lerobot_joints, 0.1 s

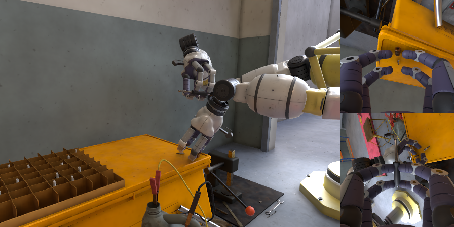R joints 72 56 -20 104 100 -94 139, 784 -404 561, 23 63 -74, -8 -75 -66, 8, tips 30 -17 208, 29 16 209, -29 18 209, -29 -18 209. L joints 97 -15 -78 54 -106 64 97, 853 -387 311, 15 -48 -86, 86 49 -12, 27, tips 30 26 211, 29 -27 210, -29 -26 210, -29 26 210. Torso joints 75. Camera 1464 440 675, -51 -84 -18, -85 52 1
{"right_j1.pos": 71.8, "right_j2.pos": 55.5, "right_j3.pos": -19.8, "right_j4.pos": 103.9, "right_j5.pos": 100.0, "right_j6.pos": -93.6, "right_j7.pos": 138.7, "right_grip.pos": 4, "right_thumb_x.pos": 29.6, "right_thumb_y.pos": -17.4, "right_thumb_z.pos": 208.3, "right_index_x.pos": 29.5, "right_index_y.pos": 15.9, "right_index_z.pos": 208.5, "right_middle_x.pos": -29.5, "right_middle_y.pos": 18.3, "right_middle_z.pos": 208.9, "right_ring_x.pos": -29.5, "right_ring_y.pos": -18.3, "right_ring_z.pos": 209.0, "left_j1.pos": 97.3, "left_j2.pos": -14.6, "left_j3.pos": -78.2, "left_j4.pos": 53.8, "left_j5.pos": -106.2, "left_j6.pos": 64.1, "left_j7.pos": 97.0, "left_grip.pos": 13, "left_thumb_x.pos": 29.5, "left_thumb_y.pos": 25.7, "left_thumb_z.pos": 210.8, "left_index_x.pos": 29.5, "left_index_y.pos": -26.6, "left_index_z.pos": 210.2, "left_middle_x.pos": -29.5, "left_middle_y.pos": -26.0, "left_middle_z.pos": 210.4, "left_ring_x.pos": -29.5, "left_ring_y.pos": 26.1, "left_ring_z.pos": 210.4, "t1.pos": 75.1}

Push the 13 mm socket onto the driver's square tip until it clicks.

{"right_j1.pos": 71.8, "right_j2.pos": 55.5, "right_j3.pos": -19.8, "right_j4.pos": 103.8, "right_j5.pos": 100.0, "right_j6.pos": -93.6, "right_j7.pos": 138.7, "right_grip.pos": 0, "right_thumb_x.pos": 29.6, "right_thumb_y.pos": 2.6, "right_thumb_z.pos": 196.2, "right_index_x.pos": 29.5, "right_index_y.pos": -19.1, "right_index_z.pos": 181.5, "right_middle_x.pos": -29.5, "right_middle_y.pos": -17.7, "right_middle_z.pos": 183.9, "right_ring_x.pos": -29.5, "right_ring_y.pos": 16.9, "right_ring_z.pos": 186.8, "left_j1.pos": 97.2, "left_j2.pos": -14.9, "left_j3.pos": -78.2, "left_j4.pos": 53.2, "left_j5.pos": -105.8, "left_j6.pos": 64.5, "left_j7.pos": 96.5, "left_grip.pos": 9, "left_thumb_x.pos": 29.5, "left_thumb_y.pos": 22.0, "left_thumb_z.pos": 210.8, "left_index_x.pos": 29.5, "left_index_y.pos": -21.6, "left_index_z.pos": 210.2, "left_middle_x.pos": -29.5, "left_middle_y.pos": -21.9, "left_middle_z.pos": 210.3, "left_ring_x.pos": -29.5, "left_ring_y.pos": 21.1, "left_ring_z.pos": 210.4, "t1.pos": 75.1}
